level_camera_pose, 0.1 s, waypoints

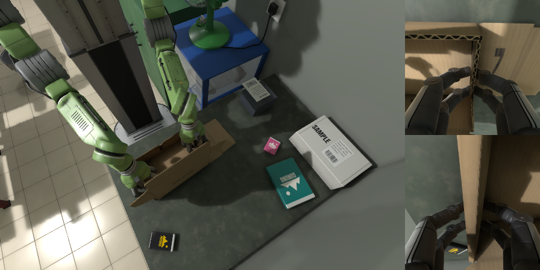R -180 770 135, 26 94 -23, 79 -7 61, 25, tips 18 -16 147, 18 25 146, -18 20 147, -18 -17 147. L -7 767 294, 16 96 -21, 81 0 59, 0, tips 18 4 145, 18 -8 144, -18 -5 145, -18 7 145. Base. Camera 799, 2 91 42, 100 -2 0
R455693284526594477579493561025t500500500i500500500m500500500r500500500 L498692323516596479581500559000t500500500i500500500m500500500r500500500 B500500500

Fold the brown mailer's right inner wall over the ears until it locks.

R455692284529593479578490562021t500505500r500503500 L498691324516596479581500559000t500470478i500543467m500544463r500455463
